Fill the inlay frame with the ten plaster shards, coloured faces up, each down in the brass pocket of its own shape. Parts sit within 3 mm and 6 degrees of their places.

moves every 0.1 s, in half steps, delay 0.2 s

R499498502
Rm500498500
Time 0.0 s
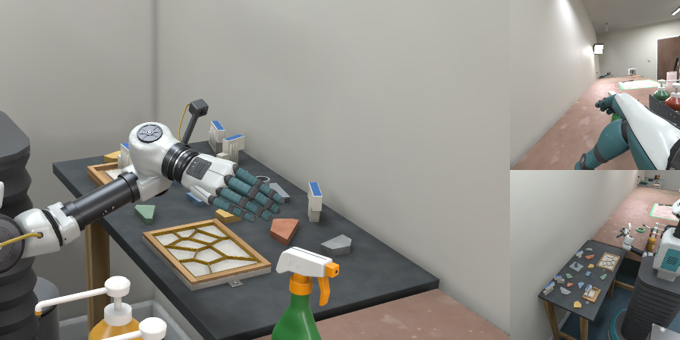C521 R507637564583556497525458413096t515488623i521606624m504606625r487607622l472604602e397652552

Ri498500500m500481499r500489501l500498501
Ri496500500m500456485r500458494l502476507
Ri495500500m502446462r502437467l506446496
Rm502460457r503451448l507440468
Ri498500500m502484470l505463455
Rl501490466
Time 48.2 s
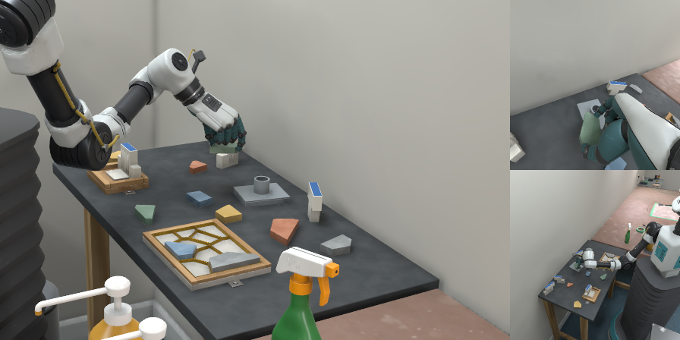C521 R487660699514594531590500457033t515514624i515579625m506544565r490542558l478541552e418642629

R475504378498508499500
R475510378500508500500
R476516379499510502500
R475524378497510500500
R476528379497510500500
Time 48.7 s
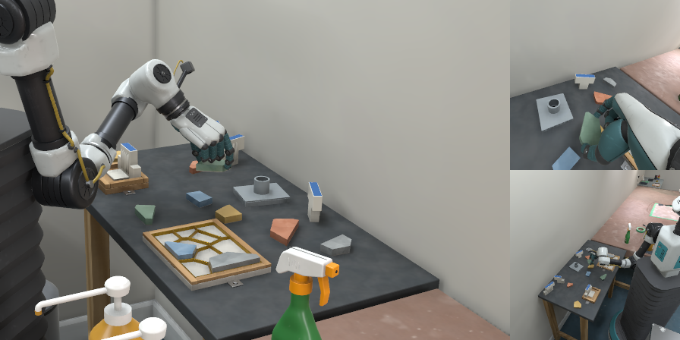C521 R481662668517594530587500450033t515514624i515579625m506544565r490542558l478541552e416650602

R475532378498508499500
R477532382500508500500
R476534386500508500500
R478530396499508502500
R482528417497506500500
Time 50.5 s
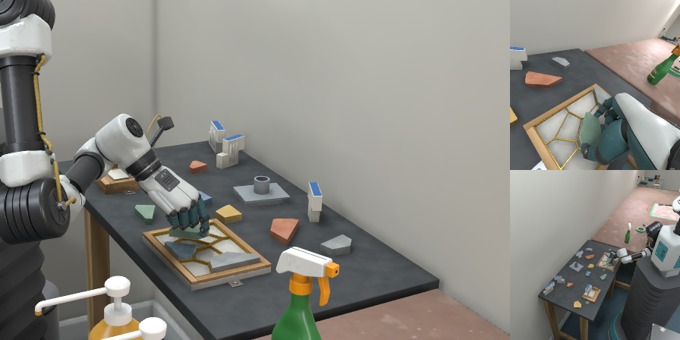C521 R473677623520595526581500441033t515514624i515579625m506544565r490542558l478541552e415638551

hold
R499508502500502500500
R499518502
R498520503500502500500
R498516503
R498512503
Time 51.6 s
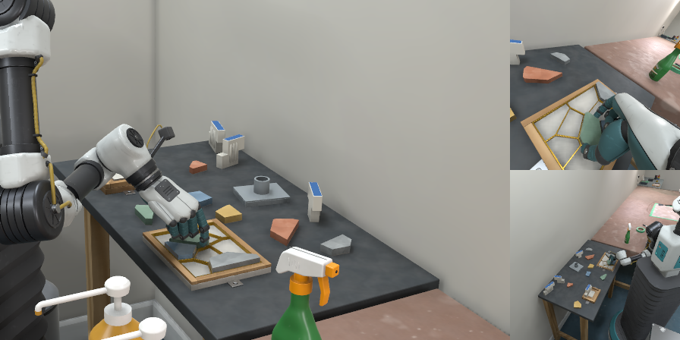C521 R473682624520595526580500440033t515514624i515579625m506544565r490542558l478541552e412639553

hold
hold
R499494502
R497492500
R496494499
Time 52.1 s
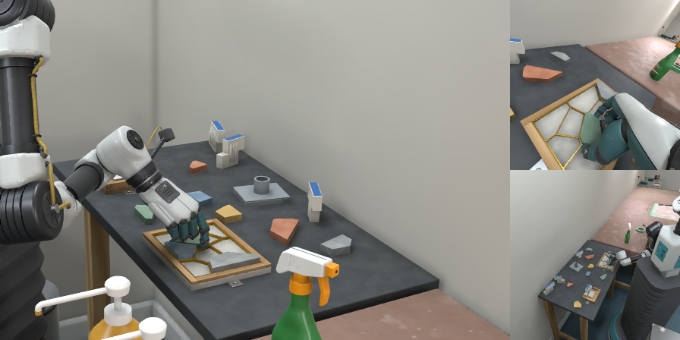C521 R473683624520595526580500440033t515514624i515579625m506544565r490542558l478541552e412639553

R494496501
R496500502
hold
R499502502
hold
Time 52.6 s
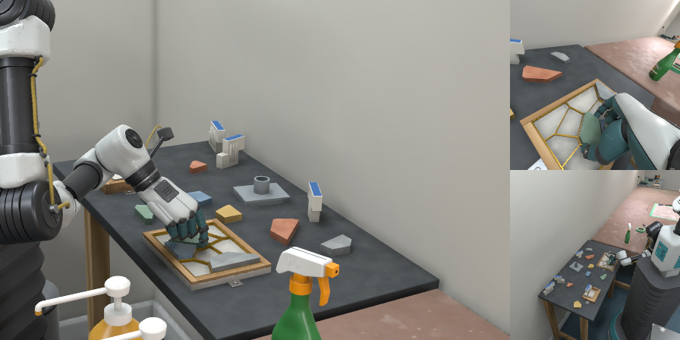C521 R473682623520595526580500440033t516514624i515579625m506544565r490542558l478541552e412639552

Rt499507500r500501500
hold
hold
Rt500504500i500496500
Rt500500499i500501500r500499500
R498494503t500498500i500502500
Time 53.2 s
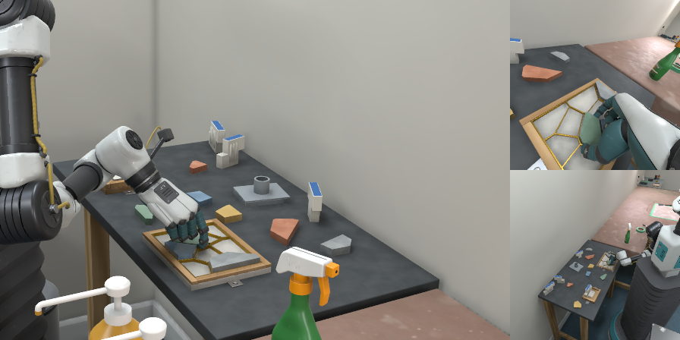C521 R473683623520595526580500440034t515513624i515580625m506544565r490542558l478541552e412639552

R498492503t500496500i500504500
R498482503t500495500i500505500m500500502r500500502l500500502
R499472502m500499505r500499504l500500503
R499456502m500500506l500499503
R500448503m500500506r500500504l500500503
R499460504m500500504r500501503
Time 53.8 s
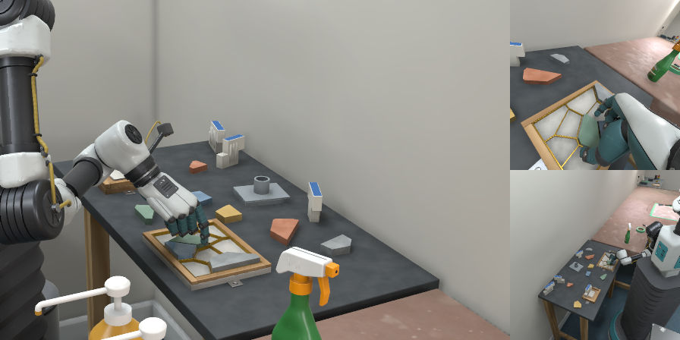C521 R473678623520595526580500440042t515508624i515585625m506543570r490541561l478540555e414638551

Rr500500502l500500502
Rm500500501r500500502
Rm500500501
Rr500500502l501500501
R499498507501498498500t500501500i500499500r500499501
R503496515504492498500l501499501
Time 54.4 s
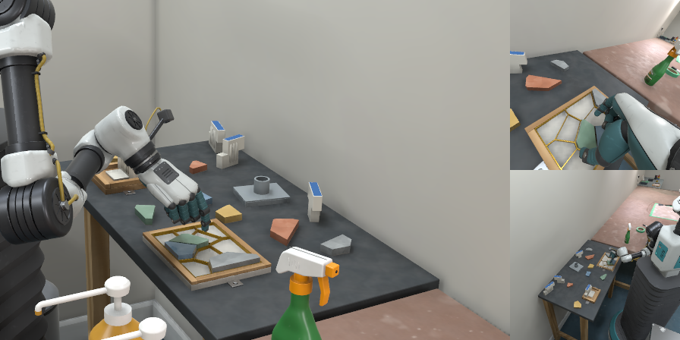C521 R473673623520595526580500440042t515507624i515586625m506543574r490541565l478540558e416638551

R510496529507480495500
R520496546511468493500
R531496568511454493500
R537498585508444496500
R542496598497436500500
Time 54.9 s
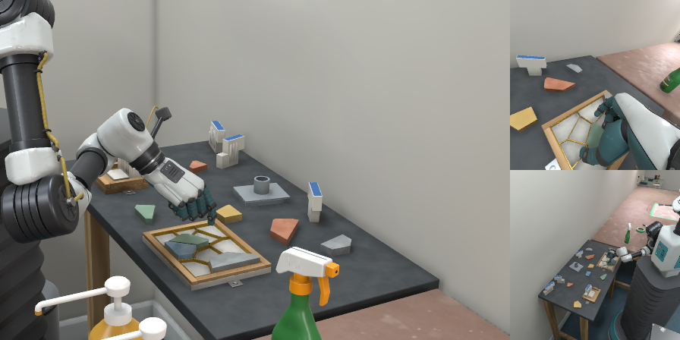C521 R477673632517592536591500458041t515508624i515585625m506543574r490540566l479539559e422635549

R545496605485432503500
R543496603470436502500
R538498597458440498500
R530502588455448495500
R522512571461458492500
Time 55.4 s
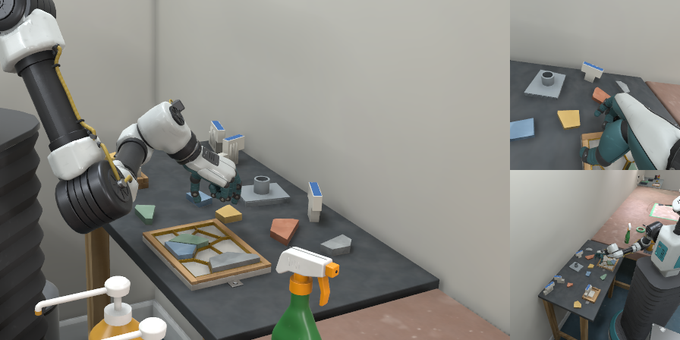C521 R487673655498597523599500511041t515508624i515585625m506543574r490540566l479539559e438637565

R515520552471468492500
R508522529482482493500
R501516511491492495500
R499508502
hold
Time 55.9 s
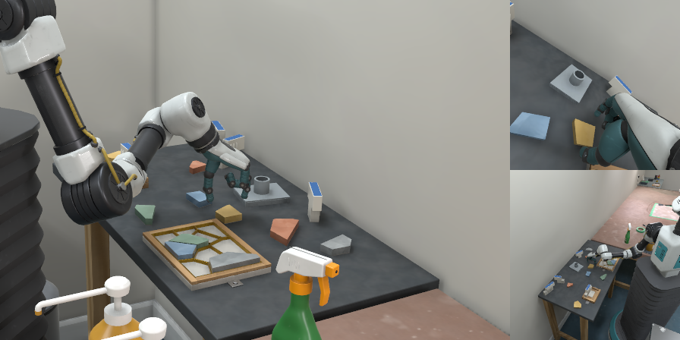C521 R491678666500600500594500534041t515508624i515585625m506543574r490540566l479539559e434644586

hold
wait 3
R498496499
hold
hold
R497498500
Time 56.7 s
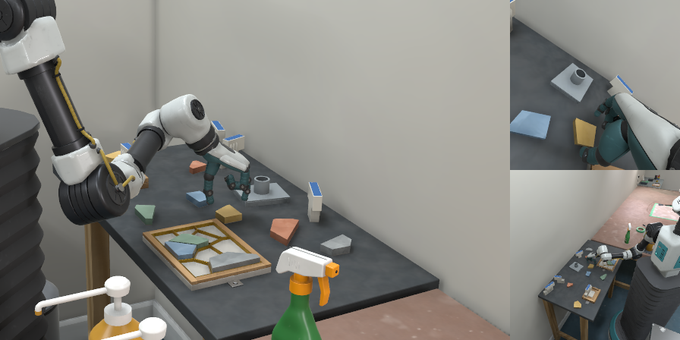C521 R491678666500600500594500534041t515508624i515585625m506543574r490540566l479539559e434645585

hold
hold
R497506500
R497518498
R497526498
R497528498
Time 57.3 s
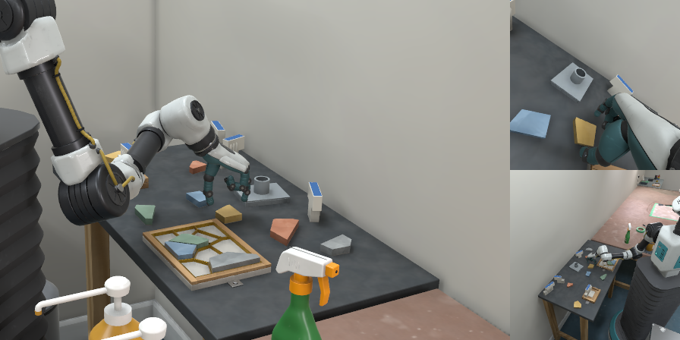C521 R491680666500600500594500534041t515508624i515585625m506543574r490540566l479539559e433645585

R497522500
R497518500
hold
R499502502
hold
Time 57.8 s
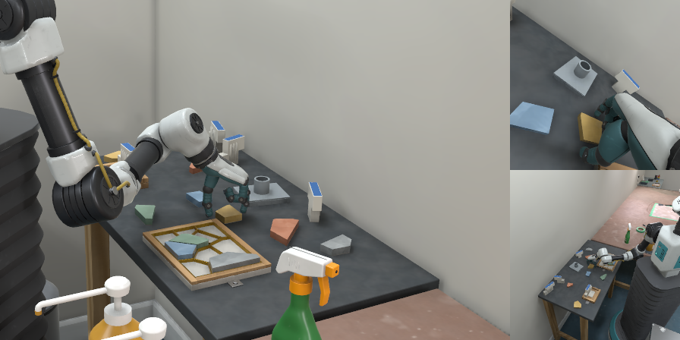C521 R490686665500600500594500534041t515508624i515585625m506543574r490540566l479539559e431646585

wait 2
Rt500505500i500495500
hold
Rt500505500i500495500
Rt500504500i500495500
Rt500504500i500495500
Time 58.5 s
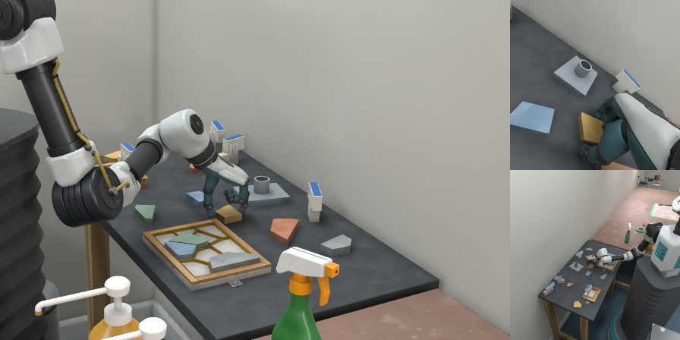C521 R491686665500600500594500534034t515513624i515580625m506543574r490540566l479539559e431646585

Rt500503500i500495500
Rt500504500i500495500
Rt500504500i500499500
Rt500502500i500498500
Rt500506499i501493499m500500497r500501498l500500498
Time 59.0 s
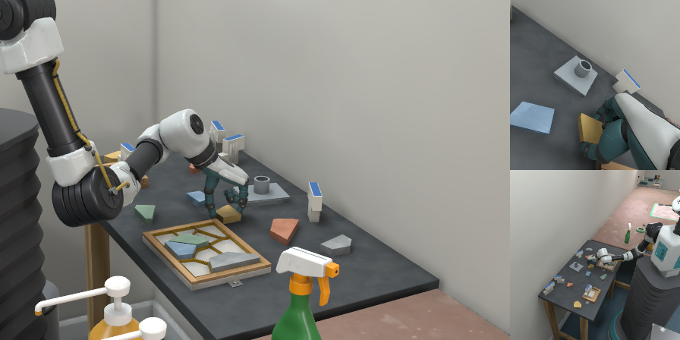C521 R491686665500600500594500534028t515517624i515575625m506543574r490540566l479539559e431646585

R497494500r500500497
R497488500t500507499i501491498m500500497r500500497l501500497
R499478502i500492499m500500497r500500497
R499466502m500500497r500500497l501501498
R499458502t500508499m500500497r500500497l500500498
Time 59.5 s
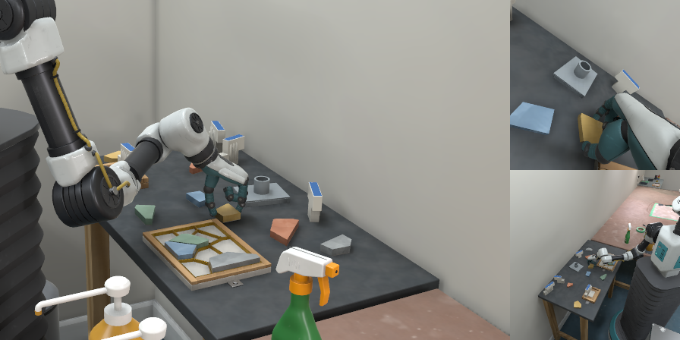C521 R490684665500600500594500534026t515517624i515573625m506543570r490540563l479539556e431645585

R497460500499500502500
R497470500m500500497r500501498l500501498
R499484502
hold
Rm500501499r500501498l500501499
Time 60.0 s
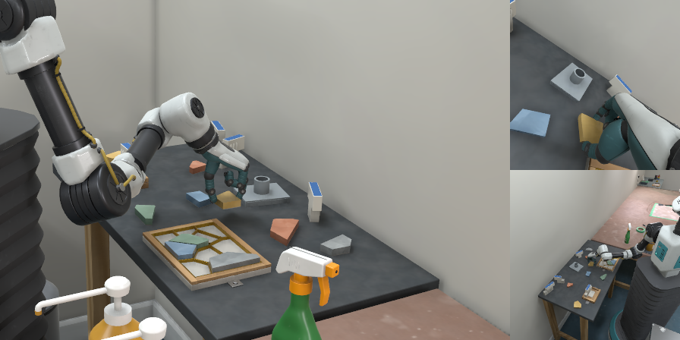C521 R490677665499600500594501534026t515517624i515574625m506543566r490541559l479541553e434644585

hold
R497496500
R497490498503496500500
R494482495504488501500
R492476491501474506500
R487476487495460509500
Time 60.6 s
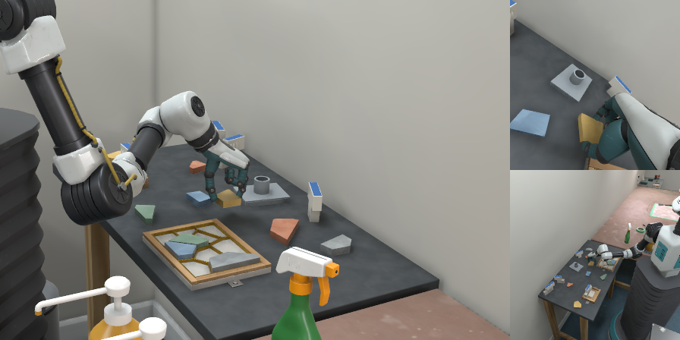C521 R490675665499600501593500537027t515517624i515574625m506544565r490542557l478542552e436643582

R482482483487446513500
R478490483481436518500
R477496481478430521500
R475498483479428524500
R475498480482428526500
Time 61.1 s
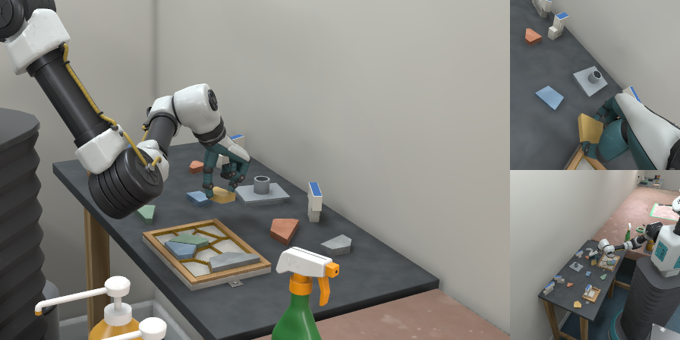C521 R486673660490599487565517574027t515517624i515574625m506544565r490542557l478542552e452630571

R473498479486432527500
R475498477490434528500
R474498474495434529500
R476496473499434527500
R476496473503436525500
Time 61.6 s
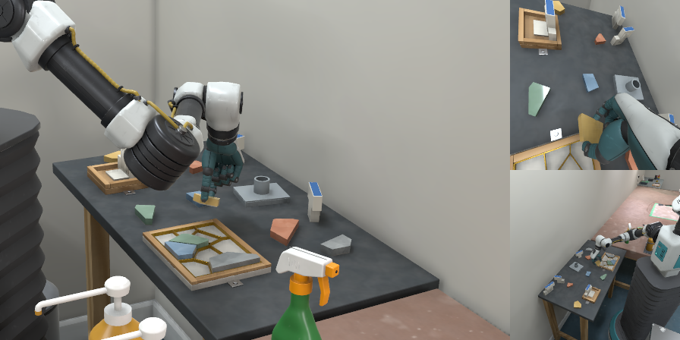C521 R479673653482593467507535593027t515517624i515574625m506544565r490542557l478542552e465616570

R474496472507436523500
R472496470511434522500
R472496470515432517500
R472496470517430514500
R474496469518426512500
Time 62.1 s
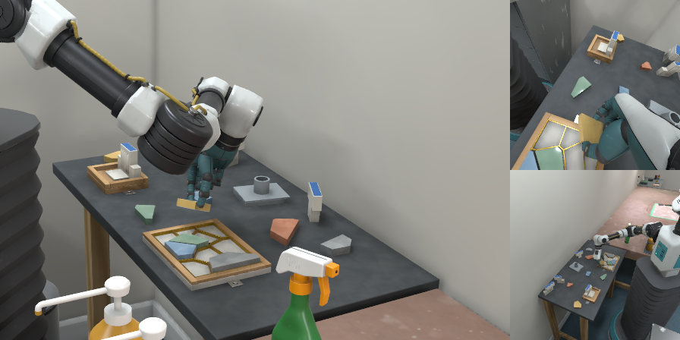C521 R473672646486592463449525582027t515517624i515574625m506544565r490542557l478542552e469611571

R472496468520424511500
R474496469522424507500
R472498468523422506500
R474496469525422507500
R474496469524422509500
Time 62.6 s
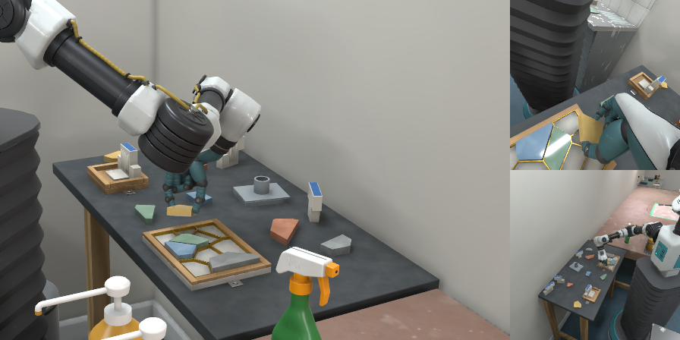C521 R468673638499597475407508537027t515517624i515574625m506544565r490542557l478542552e469611570

R475498470523424510500
R477500471523430510500t499507500r499501500
R482506478519444508500
R485514483513458506500
R490518490509474502500
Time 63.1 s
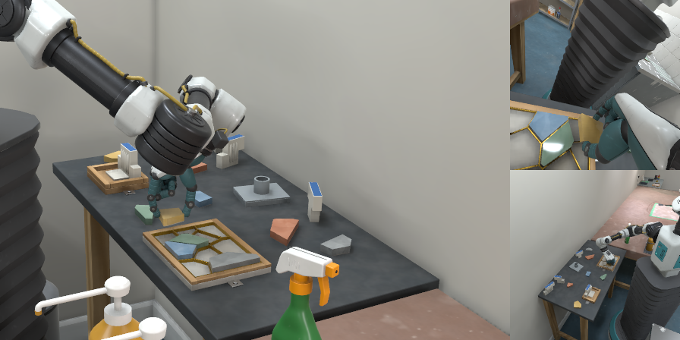C521 R462673631501600496403500477027t514517625i515573625m506544565r490542557l478542552e468611568

R494514495504486501500
R497508500
hold
hold
hold
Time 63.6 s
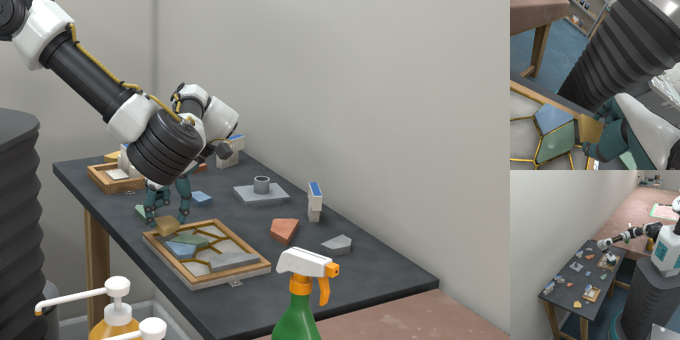C521 R461677630499600500407500464027t514517625i515573625m506544565r490542557l478542552e465615567

R500502500501504498500
R502508497501506498500
R501512496
R498510499
R498510503
R498510503
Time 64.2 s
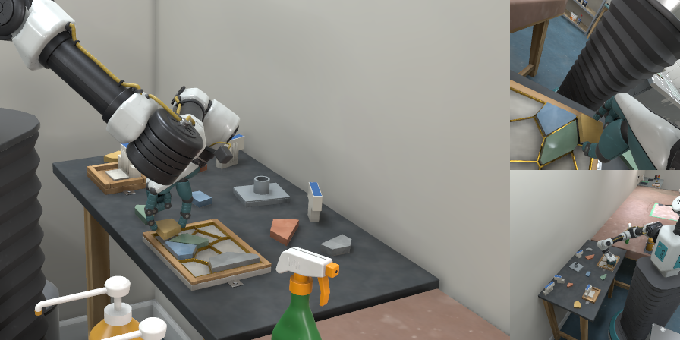C521 R462679629500600501406500467027t514517625i515573625m506544565r490542557l478542552e464615566

R499510502
R497510500
R499508502t501508499
R499504502
R499502502
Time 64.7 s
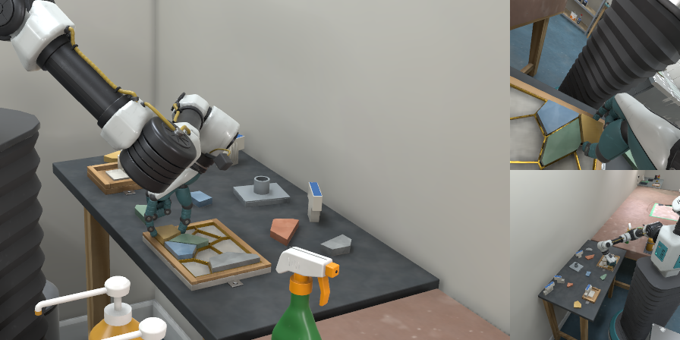C521 R461682630500600501406500467027t514517625i515573625m506544565r490542557l478542552e462619567

hold
hold
Rt501504499i501496499
R499500502t500499500i500499500
R499498502t500498500i500502500
R499494502t500496500i500504500
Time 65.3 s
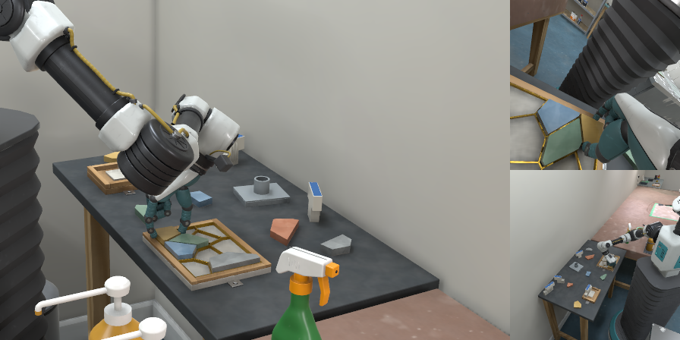C521 R461682630500600501406500467028t514516625i515573625m506544565r490542557l478542552e462620567

R499484502t500491500i500512500m500500502r500500502l500500502
R498474503501502498500t500489500i500515500m500499505r500500503l500498504
R500468510498506499500i500510500m500499507r500498506l500499503
R501468521498514499500t501497500m500500506l501498503
R508466545496526499500m500500504l501499503
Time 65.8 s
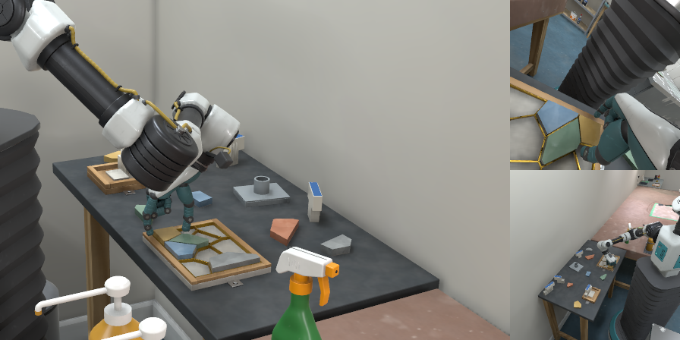C521 R462679630500600501405501468045t514506625i514587625m506544568r490542560l478540555e465615567

R513466564496540499500r500500502l501499503
R517476588493554499500m500500501r500500502
R520488600492564501500
R523496610490568503500l500500501
R524498608490568503500
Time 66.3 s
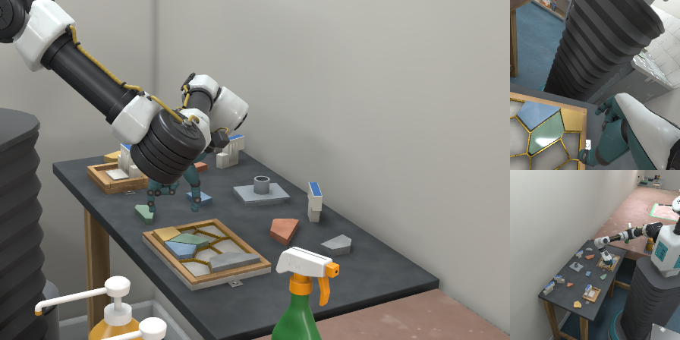C521 R465673644501600496400501500047t515504625i515589625m506543574r490540565l479539559e464621578

R523498610490570503500
R522498607490570503500
R523500603493566502500
R522504594495560503500
R517514575496550502500
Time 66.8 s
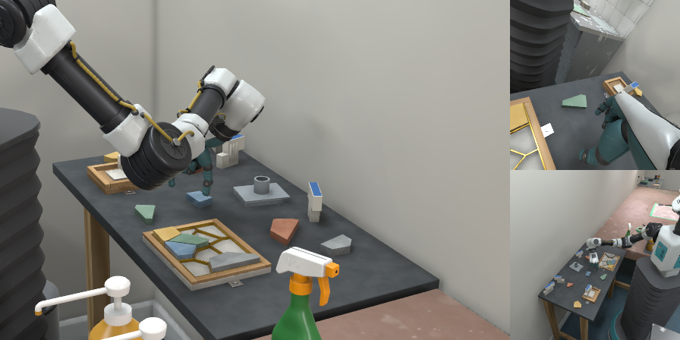C521 R471673671492599489417500556047t515504625i515589625m506544574r490540566l478539560e457630599

R513522554497538500500
R506524531500522500500
R502520514500510500500
hold
R498502499
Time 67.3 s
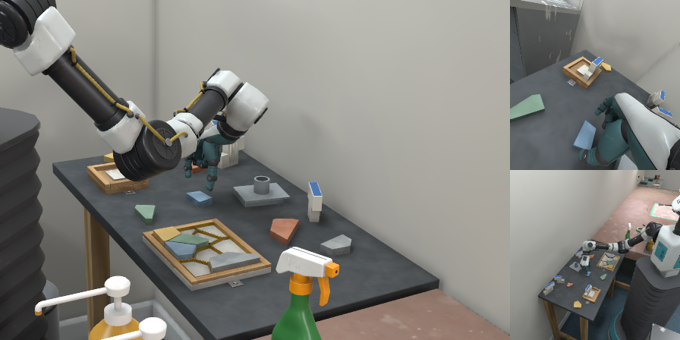C521 R474677686486598489440500580047t515504625i515589625m506544574r490540566l478539560e453632609

R498498499501500498500
hold
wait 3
R498496496
hold
hold
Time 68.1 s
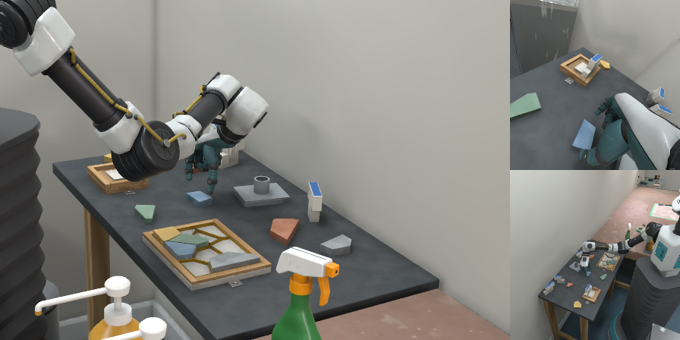C521 R474678687486598490441500581047t515504625i515589625m506544574r490540566l478539560e453633609

hold
R498508499
R498520496
R498526496
R498526496
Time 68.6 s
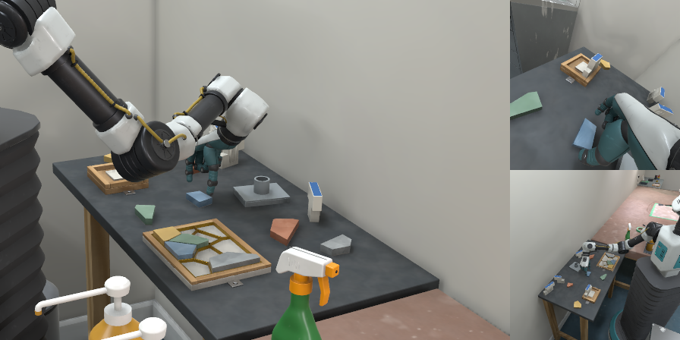C521 R475680686486598490441500581047t515504625i515589625m506544574r490540566l478539560e452633609

R498520499
R497514500
R497506500
hold
hold
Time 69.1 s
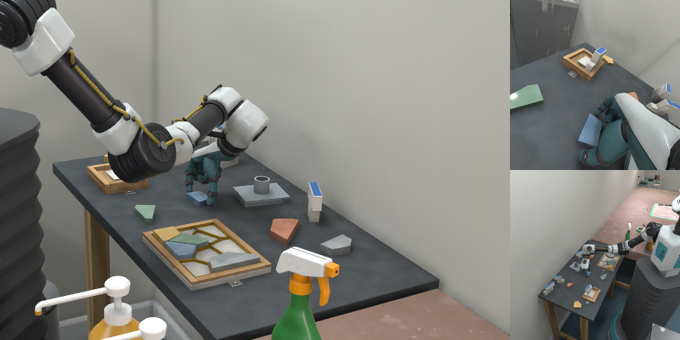C521 R475686686486598490441500581047t515504625i515589625m506544574r490540566l478539560e451634610

Rt500503500i501495500
hold
Rt500503500i500495500
Rt500503500i500495500
Ri500495500
Rt500503500i500495500
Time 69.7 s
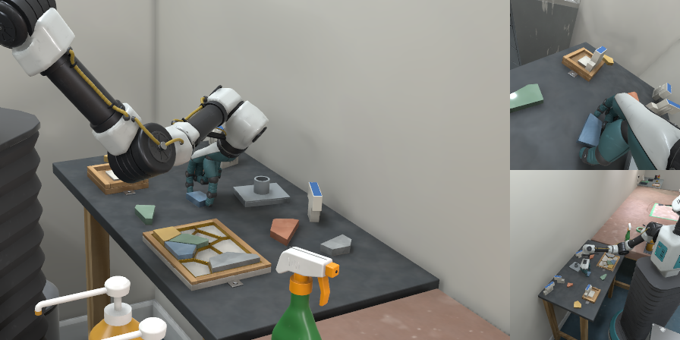C521 R475686686486598490441500581040t515508625i515582625m506544574r490540566l478539560e451634609

Rt500503500i500495500
Rt500503500i500495500
Rt500503500i500495500
Rt500501500i500498500
Rt500506499i500495499m500500498r500500498l501500498
Ri501494499m500500497r500500497
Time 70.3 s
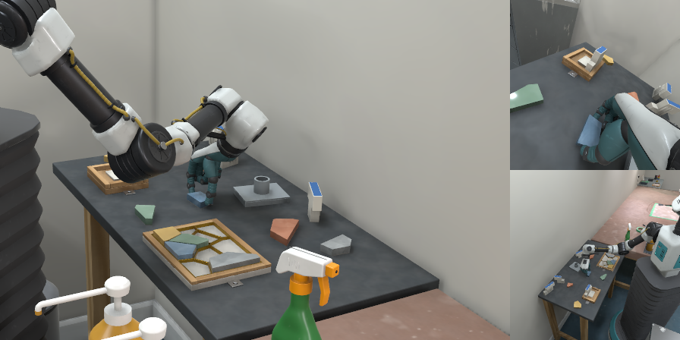C521 R475686686486598490441500581034t515511625i515576626m506544574r490540566l478539560e451634609

Rt501508499i501492499m500500497l501500497
R498488499m500500497r500500497
R497480500t500508500m500500497r500500497l501500497
R497468500m500500497
R498460499m500500497r500500497l500501498
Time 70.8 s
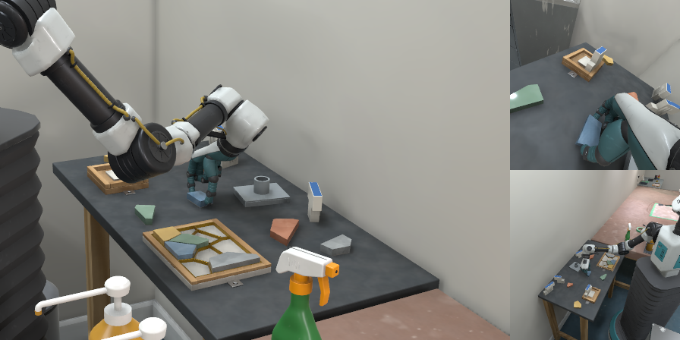C521 R475684686486598490441500581033t515512624i515575625m506544569r490540562l479539556e451633609

R498460499
R497468498m500501497r500501498l500501499
R496478499
R497488500r500501499l500501499
hold
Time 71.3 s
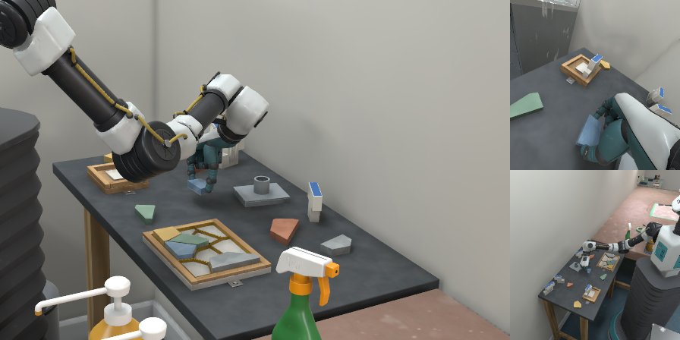C521 R475677686486598490441500581033t515512625i515575625m506545565r490541559l479540553e453632607

hold
Rr500501499
R498492496500504500500
R499484492500510500500
R501478486501522498500
R501476476501534498500
R503480464500548500500
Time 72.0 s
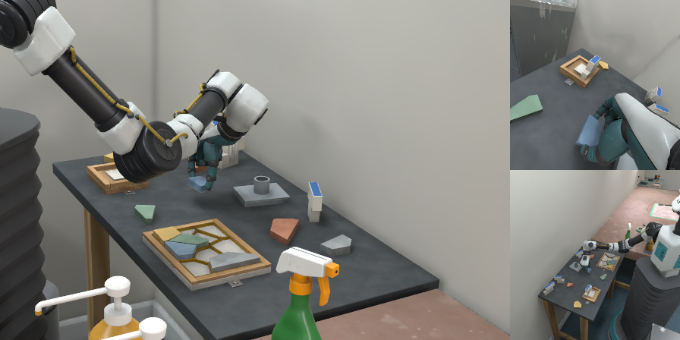C521 R475675685485598490445500583033t515512625i515576625m506545564r490542557l478541552e455632603

R502488456500558500500
R503496451500566500500
R501498450500570500500
R501496450500572500500
R502496453500570500500
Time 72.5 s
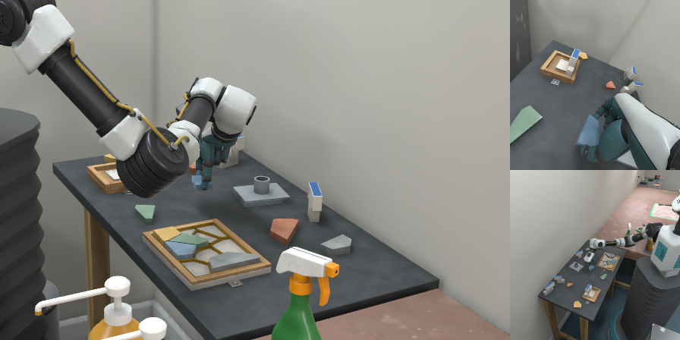C521 R476673675484599498489500599033t515512625i515576625m506545564r490542557l478541552e459625576

R502498453500570500500
R500498454500570500500
R502498453500570500500
R503496454500570500500
R503498454500572500500
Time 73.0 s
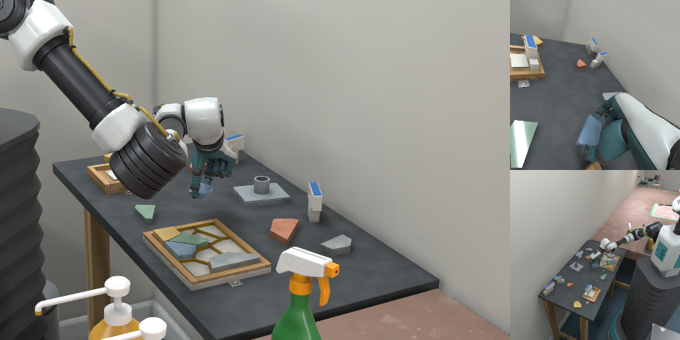C521 R477672663485599507547500588033t515512625i515576625m506545564r490542557l478541552e458618558

R503498454500572500500
R503498454498572499500
R503498454498570499500
R503500454498570499500
R503500454497570500500t501508499
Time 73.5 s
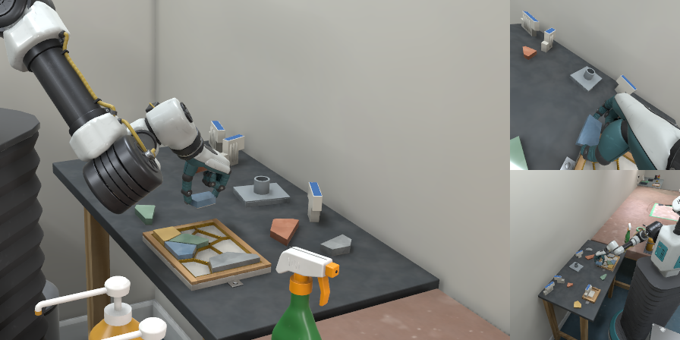C521 R478672651493599515589500545033t515512625i515576625m506545564r490542557l478541552e445626553

R502498456497572500500
R502498456497572500500
R502500458497570500500
R504502460499566502500
R502508466499556502500
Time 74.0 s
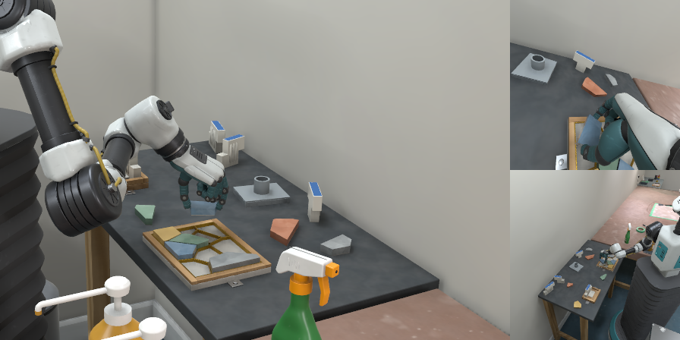C521 R480672639503599516599500486033t515512624i515576625m506545564r490542557l478541552e431637559

R501514473497544500500
R500518484497530500500
R499516494497516500500
R498512499
R497504500500502500500
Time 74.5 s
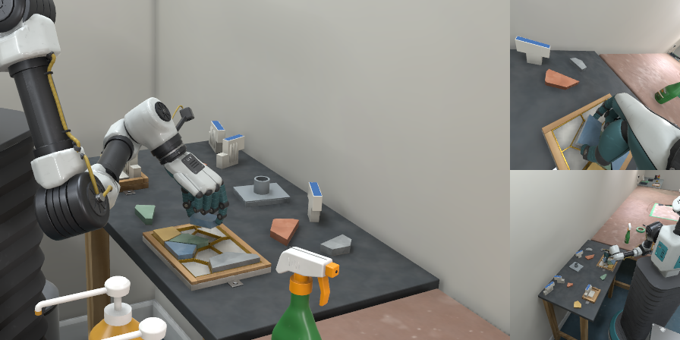C521 R481675632508599513586500449033t515512624i515576625m506545564r490542557l478541552e427641564

hold
hold
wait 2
R499498504
R501498506
hold
